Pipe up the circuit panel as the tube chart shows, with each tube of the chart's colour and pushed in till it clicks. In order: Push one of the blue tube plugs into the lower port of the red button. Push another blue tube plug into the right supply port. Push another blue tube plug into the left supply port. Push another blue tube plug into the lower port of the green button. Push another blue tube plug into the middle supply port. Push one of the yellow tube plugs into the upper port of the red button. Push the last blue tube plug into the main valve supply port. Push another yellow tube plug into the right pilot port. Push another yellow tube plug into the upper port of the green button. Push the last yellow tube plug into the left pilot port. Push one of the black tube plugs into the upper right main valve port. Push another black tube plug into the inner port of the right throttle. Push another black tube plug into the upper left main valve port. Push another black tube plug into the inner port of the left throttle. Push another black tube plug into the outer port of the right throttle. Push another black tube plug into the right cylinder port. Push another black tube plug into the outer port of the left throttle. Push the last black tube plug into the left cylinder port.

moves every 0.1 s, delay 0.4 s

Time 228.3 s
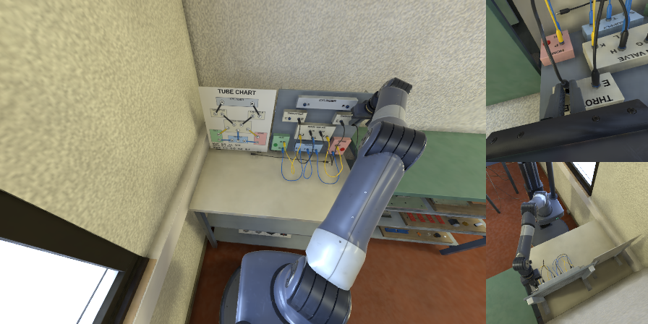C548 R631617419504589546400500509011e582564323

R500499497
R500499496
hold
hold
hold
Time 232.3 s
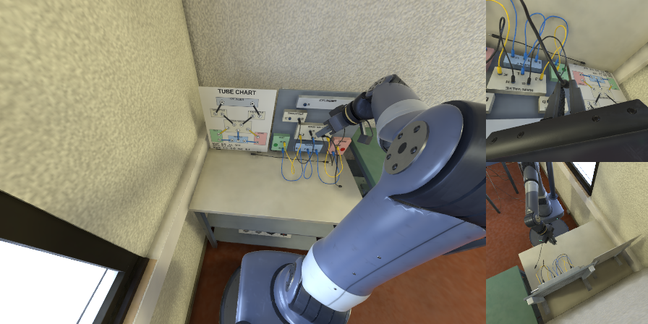C548 R569600376471587541418500442011e550529279

R462537487500482500500
R462538488500482500500
R463540488500482500500
R468542490500485501500
R472545492500486501500
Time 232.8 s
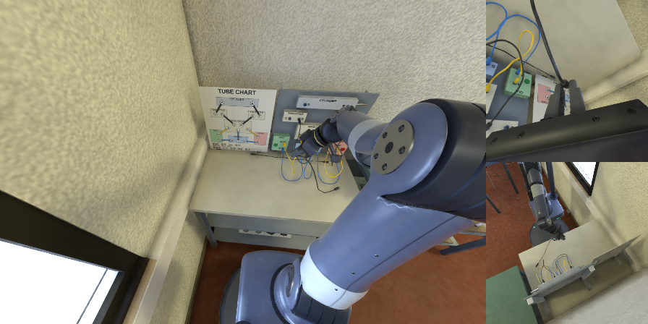C548 R548620369459587529442500418011e548529281

R474548494500487500500
R475548494500488500500
R476548494500488500500
R479545495500489500500
R484539496500491500500
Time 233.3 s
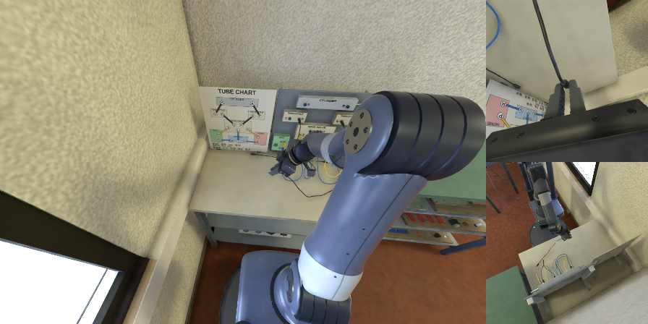C549 R529644364452586515470500405011e547533294

R489531497500494500500
R495524498
R499520498
R500516499
R500515499
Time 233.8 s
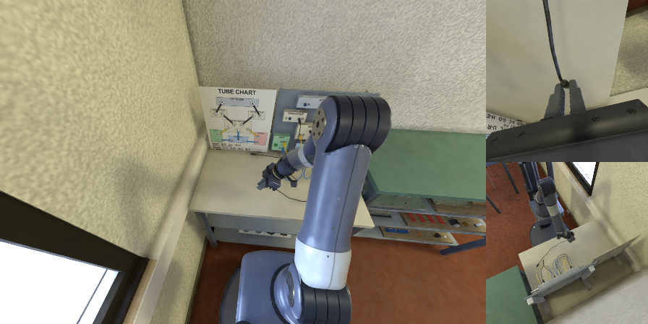C549 R518668362450586505489500401011e545544314

R501511499
R501507499500500500513
hold
hold
hold
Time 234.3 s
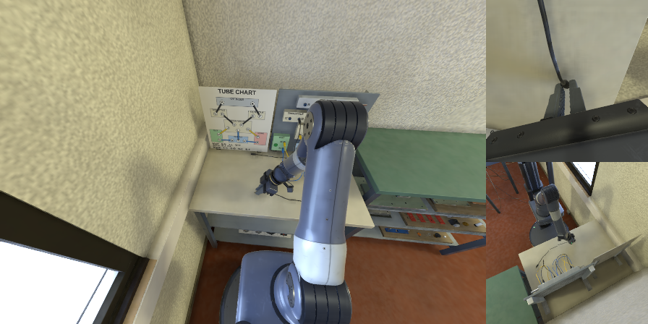C549 R517678361450586505490500400011e544550322

hold
hold
hold
hold
R500493500
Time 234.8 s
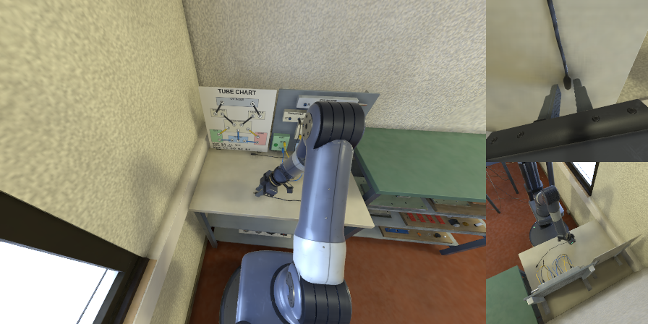C549 R517679361450586505490500400024e544552324

R502485499500501499500
R508475496500505498500
R517468492500512496500
R529465487499520493500
R539466483497527490500
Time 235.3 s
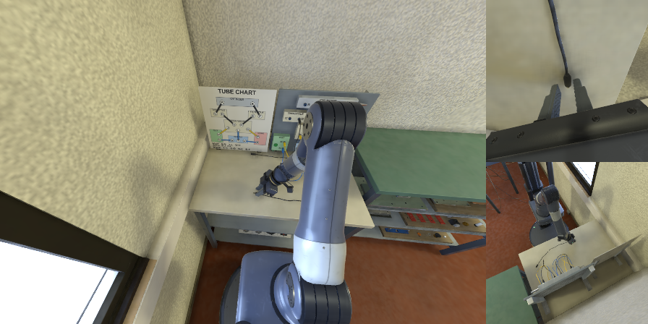C549 R517677362450587505490500401024e544551323

R545468482495532490500
R547473484495533491500
R550481491496534494500
R551488497497535497500
R552494501498536499500
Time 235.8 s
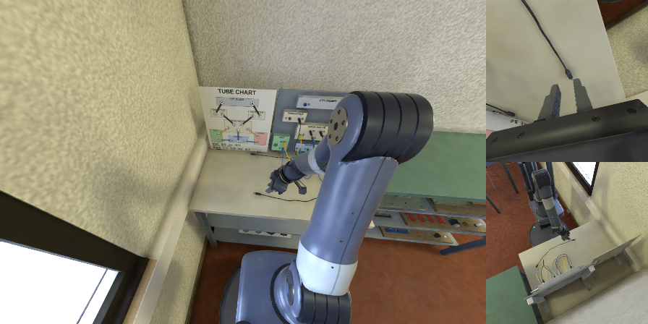C549 R531660356465592517457500410024e546537303

R553497503499535499500
R554498506501535500500
R553500510502535500500
R552502515505535500500
R552503521509534499500
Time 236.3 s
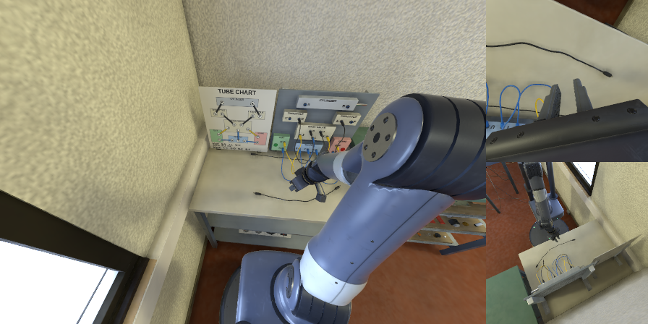C548 R558653353486595527411500454024e549531287

R553505524511534498500
R551506524510532497500
R542508518508526498500
R531510511505520498500
R526510507503518498500
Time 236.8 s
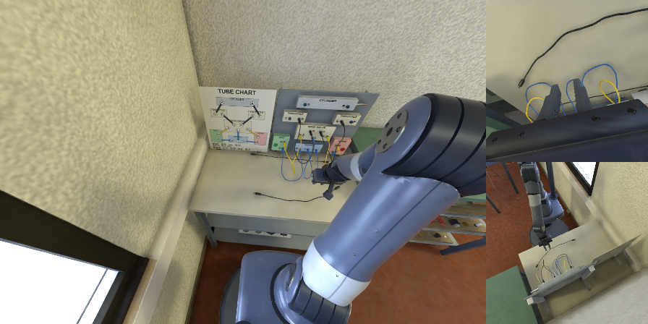C548 R586653360507592539401500517024e556533290

R525510506502517498500
R524511504501516499500
R523513502501516500500
R522513501500515500500
R522512500500515500500
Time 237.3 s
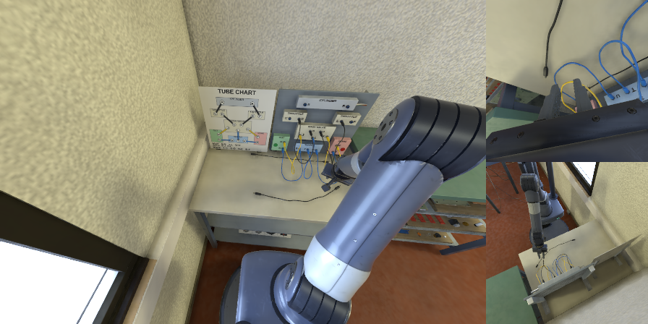C549 R605658368528587541417500556024e563538300

R520511500500514500500
R517510500500512500500
R509505500
R503501500500502499500
R500499499
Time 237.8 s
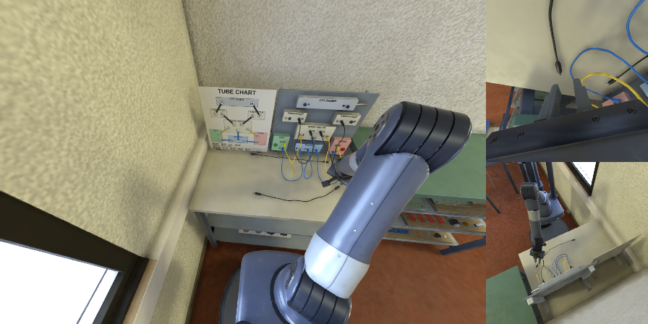C549 R618665369538587532437500577024e569544307

hold
R500500499
R501507500500502501500
R502515500500503501500
R503521500500503500500
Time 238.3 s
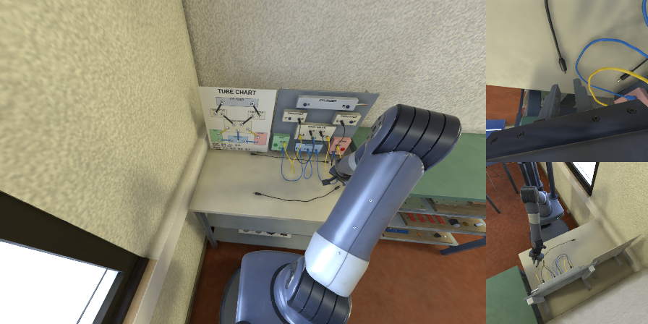C549 R621667369542586528443500582024e571547310

R503524500500504500500
R502522500
R501516500
R500510499
R500506499
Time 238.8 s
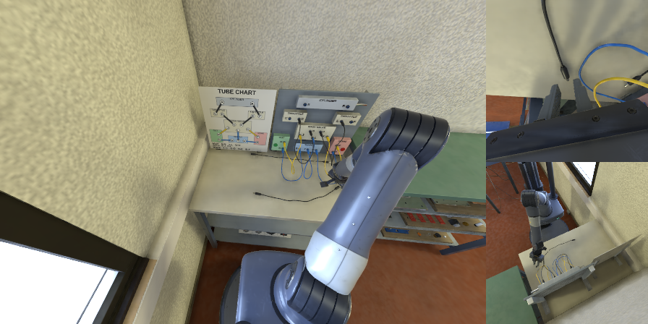C549 R622674369542587526447500585024e573551314

R500503500
R500501500
hold
hold
R500500500501500500494
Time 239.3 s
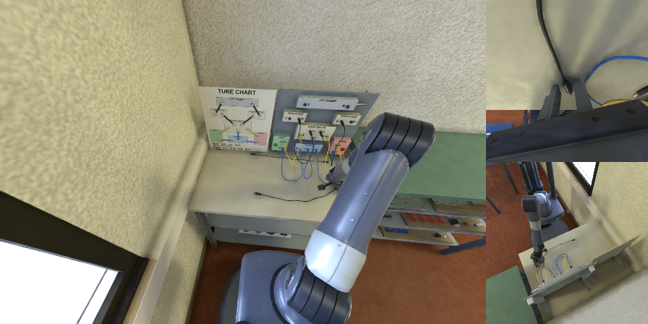C549 R623681369543587526448500586024e576556319

R500499499501500500476
hold
hold
hold
R500498500
R500494500
